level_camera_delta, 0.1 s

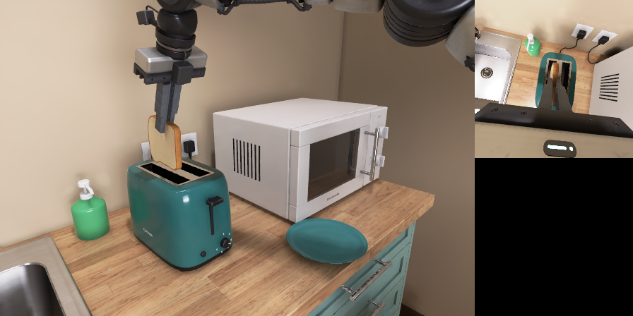R -162 138 650, -28 90 35, 72 -4 69, 8. Camera 443, -1 32 95, 100 3 0

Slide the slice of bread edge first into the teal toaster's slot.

R500499501500500501501
